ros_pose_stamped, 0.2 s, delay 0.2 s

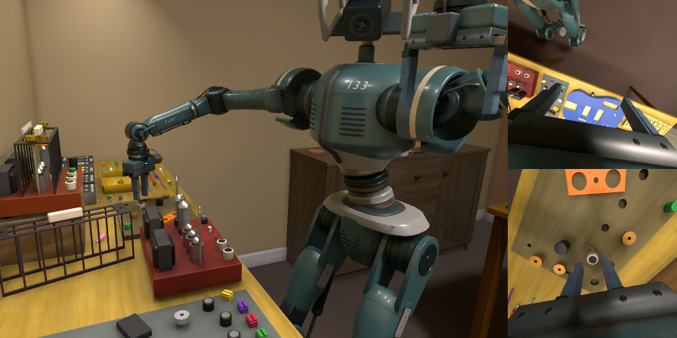R 444 -527 51, 0 0 -100, 79 62 0, 33. L 252 332 408, 0 0 -100, 0 100 0, 110. Base. Camera 767 612 437, -54 -80 -25, -83 56 2
right_pose: {position: {x: 0.4438, y: -0.5273, z: 0.0509}, orientation: {x: -0.437, y: -0.900, z: -0.001, w: 0.003}}
right_gripper: {position: 0.0334}
left_pose: {position: {x: 0.2524, y: 0.3318, z: 0.4084}, orientation: {x: -0.001, y: 1.000, z: 0.000, w: 0.001}}
left_gripper: {position: 0.1100}
base: {forward: 0.0000, left: 0.0000, turn_left: 0.000}

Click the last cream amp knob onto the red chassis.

right_pose: {position: {x: 0.4451, y: -0.5283, z: 0.0397}, orientation: {x: -0.437, y: -0.900, z: 0.000, w: 0.000}}
left_pose: {position: {x: 0.2522, y: 0.3319, z: 0.4084}, orientation: {x: -0.001, y: 1.000, z: 0.000, w: 0.001}}
